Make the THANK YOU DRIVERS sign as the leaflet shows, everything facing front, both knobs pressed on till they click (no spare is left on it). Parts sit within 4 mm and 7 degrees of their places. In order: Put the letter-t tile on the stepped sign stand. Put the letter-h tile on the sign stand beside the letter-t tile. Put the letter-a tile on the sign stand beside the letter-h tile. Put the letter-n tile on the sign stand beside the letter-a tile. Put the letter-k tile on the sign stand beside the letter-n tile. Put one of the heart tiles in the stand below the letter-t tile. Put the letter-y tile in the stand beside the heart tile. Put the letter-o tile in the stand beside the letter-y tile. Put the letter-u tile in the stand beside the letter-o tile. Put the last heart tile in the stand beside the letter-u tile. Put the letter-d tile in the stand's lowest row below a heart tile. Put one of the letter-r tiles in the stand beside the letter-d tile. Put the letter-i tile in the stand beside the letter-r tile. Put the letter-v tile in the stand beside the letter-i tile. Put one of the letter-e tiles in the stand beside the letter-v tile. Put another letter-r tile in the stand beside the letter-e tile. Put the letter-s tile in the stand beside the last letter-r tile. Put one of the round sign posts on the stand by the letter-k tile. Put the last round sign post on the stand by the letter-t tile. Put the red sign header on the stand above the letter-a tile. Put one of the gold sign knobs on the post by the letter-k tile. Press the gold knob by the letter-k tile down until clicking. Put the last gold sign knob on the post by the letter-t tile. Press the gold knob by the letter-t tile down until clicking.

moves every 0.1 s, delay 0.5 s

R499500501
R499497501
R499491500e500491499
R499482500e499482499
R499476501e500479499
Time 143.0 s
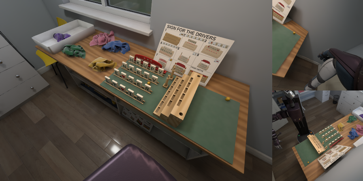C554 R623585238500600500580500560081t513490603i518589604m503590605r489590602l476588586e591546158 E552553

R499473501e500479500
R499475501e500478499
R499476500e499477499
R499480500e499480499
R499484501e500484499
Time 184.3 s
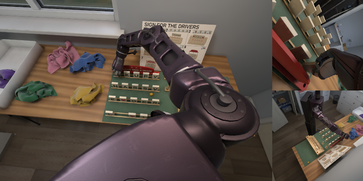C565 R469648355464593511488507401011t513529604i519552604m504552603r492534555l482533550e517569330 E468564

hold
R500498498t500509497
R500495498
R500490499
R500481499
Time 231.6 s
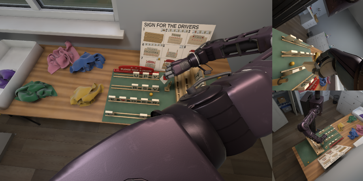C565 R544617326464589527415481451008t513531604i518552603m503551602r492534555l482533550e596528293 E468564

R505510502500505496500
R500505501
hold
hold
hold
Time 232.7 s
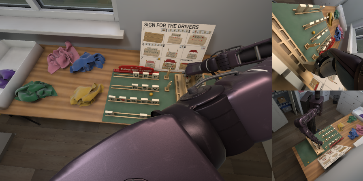C565 R574627333528589535404525512008t513531604i518552603m503551602r492534555l482533550e596522287 E468564

R501503500501500497500
R502507501501500495500
R503509501501500494500
R503509501502500494500
R501507500
R499504500
R498502499
R497501498
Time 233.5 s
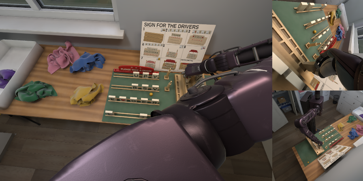C565 R575628333531588536405528512008t513531604i518552603m503551602r492534555l482533550e596524288 E468564

R497501498500500502500
R499501499499500504500
R504502500497500508500
R506503502496500511500
R506505503497500509500
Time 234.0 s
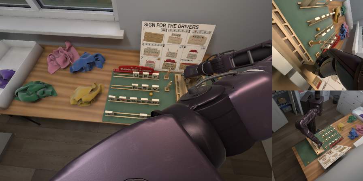C565 R576631333535586537406533513008t513531604i518552603m503551602r492534555l482533550e597526289 E468564

R503506502498500506500
R501504501
hold
hold
Rt500506498i500497499m500498499
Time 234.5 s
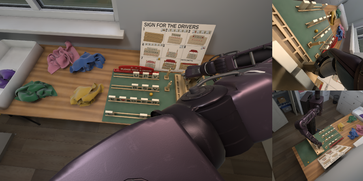C565 R577633333526590534403523512008t513531604i518552603m503551602r492534555l482533550e598528288 E468564

R499499500t500502500i500499500m500499500
R499496500t500499500i500501500m500501500
R498492500t500497500i500503500m500503500
R497486501502498500500t500496499i500505500m500505500
R497481502506495501500
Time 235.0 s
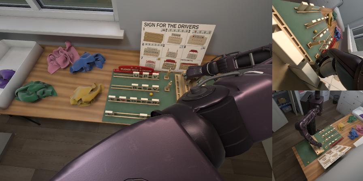C565 R578635334521592533402518511008t513531604i518552603m503551602r492534555l482533550e598531288 E468564

R495478505514490503500t500492500i500503501m501502501
R492479508521485505500i501500501m501501502
R490484510526479508500i501500501m502501502
R488488513529476510500i501501501m501502502
R487491515529474512500
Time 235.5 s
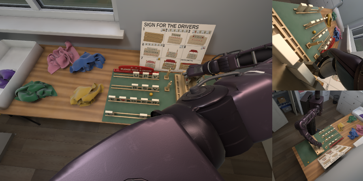C565 R577631334521592534402518510014t513528604i518554603m503554602r492534555l482533550e598528287 E468564

R485494516525473512500i501501501m501501501
R480499515516471509500
R474505513505470504500
R467512511494470496500
R462517509487470488500
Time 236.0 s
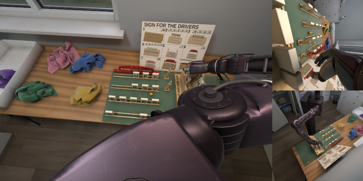C565 R573621340495572569401508485025t513520604i519557604m505557605r492534555l482533550e604535274 E468564

R459521507485469481500
R458522506487469478500
R458522506489470477500
R460522506492472477500e456516546
R466521504495476479500
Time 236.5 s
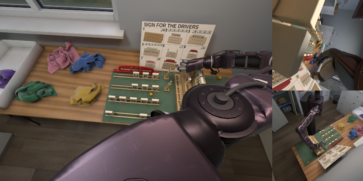C565 R560622347449555566422503438026t513520604i520558605m506558606r492534555l482533550e600547288 E468564

R474518503498481484500
R484514500499489490500
R492509499500495495500
R497504499
hold
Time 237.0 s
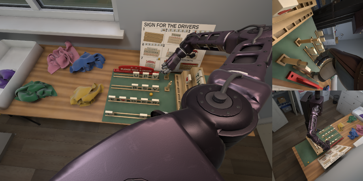C565 R539635348452585521468505405026t513520604i520558605m506558606r492534555l482533550e583556312 E468564

hold
hold
hold
hold
R500499498
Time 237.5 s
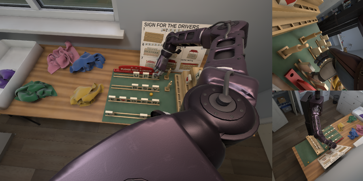C565 R532641349464593511488507401026t513520604i520558605m506558606r492534555l482533550e572559321 E468564

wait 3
R500503500
R500508500500499500500
R499512499
R499513499
R499511499
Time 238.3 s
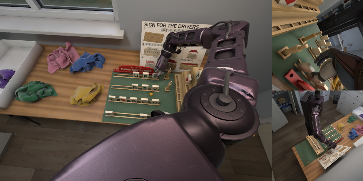C565 R532641349463592511488507401026t513520604i520558605m506558606r492534555l482533550e572559321 E468564

R500508499
R500504499
hold
hold
Rt500504500i499498500m499498500
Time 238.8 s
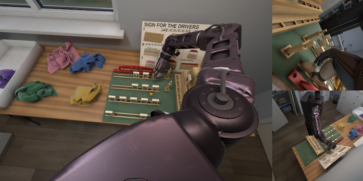C565 R532647349463592511489507401026t513520604i520558605m506558606r492534555l482533550e570562322 E468564

R500500499t500506500i499496499m499496499
Rt500506500i499496499
Rt500506499i499496499m499496498
R499499499t501507499i499496499m499496498
Rt501507499i499496499m499496498
Rt501506499i500496499m499496498
Rt501507499i500496499m500496498
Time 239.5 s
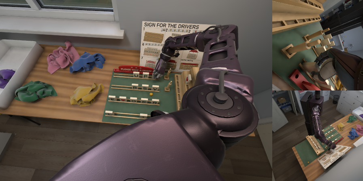C565 R532648349463592511489507401023t513522604i520557605m505557605r492534555l482533550e569563322 E468564

Rt500508498m500496498
hold
Rt499508497
hold
Rm500496498
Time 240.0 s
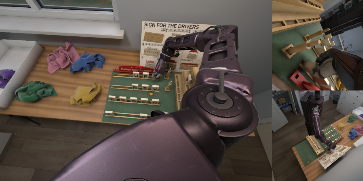C565 R532648349463592511489507401010t513530604i518552604m503552603r492534555l482533550e569563322 E468564

R499496499
R499491499
R499482498500502499500
R499474497501505497500
R497463495504510493500
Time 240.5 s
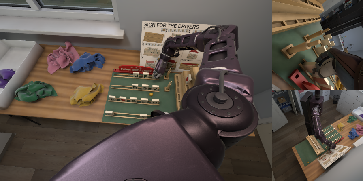C565 R532648349463592511489507401008t513531604i519551604m503551603r492534555l482533550e569563322 E468564

R495455493507517489500
R493449489508524484500
R493448487508530481500
R501454484507533482500
R513463482505535487500
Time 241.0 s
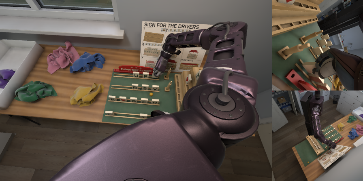C565 R532642349466593512486508401008t513530604i519551604m503551602r492534555l482533550e573559320 E468564

R529476477503536496500
R543486473504537503500
R553493469506537508500e540514418
R557497468508537509500e532518406
R554503469509535509500e519516406
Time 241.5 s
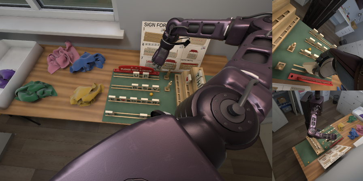C565 R532617344503594533450530419008t513530604i519551604m503551602r492534555l482533550e587549309 E468564

R549508473509531507500e506513417
R538518479508523504500e498512437
R525527486505516502500e495513461
R512532494503509501500e497507484
R504532499e501497501
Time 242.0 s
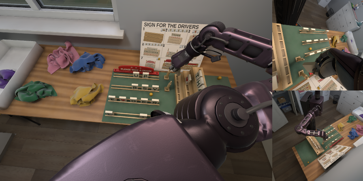C565 R555609330521592533410531471008t513530604i519551604m503551602r492534555l482533550e605554274 E468564

R500523500
R499513499
R499505499
hold
hold
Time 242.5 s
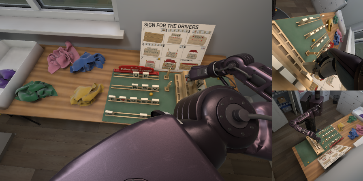C565 R573620321527590535404525511008t513530604i519551604m503551602r492534555l482533550e605560246 E468564

R498500501
hold
R500504501501500499500
R501508502502500498500
R502510502
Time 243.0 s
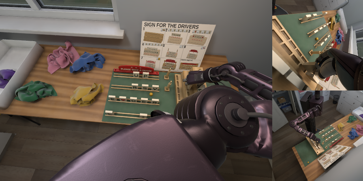C565 R573627321527590535404525511008t513530604i519551604m503551602r492534555l482533550e605559247 E468564

R502509502502499499500
R501507501
R499504500
R497502500
R496501499
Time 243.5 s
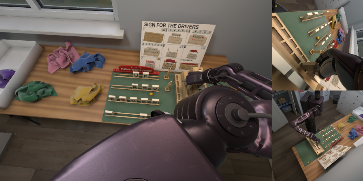C565 R574629321529588537404526511008t513530604i519551604m503551602r492534555l482533550e605559247 E468564

R497501499500500501500
R500501499499500503500
R503502501497500508500
R506503503496500511500
R505505503497500509500
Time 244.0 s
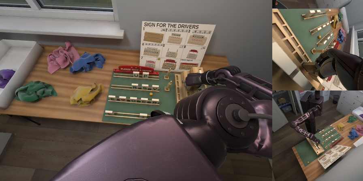C565 R574632321529588538404527511008t513530604i519551604m503551602r492534555l482533550e605561248 E468564

R503506503498500506500
R500504501
hold
R499500500
hold
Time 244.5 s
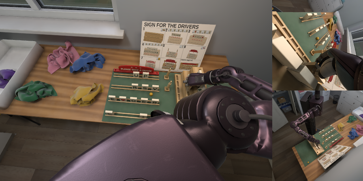C565 R575633321520592535402517510008t512530604i519551604m503551602r492534555l482533550e605561248 E468564

hold
hold
hold
R498500501
R497500502
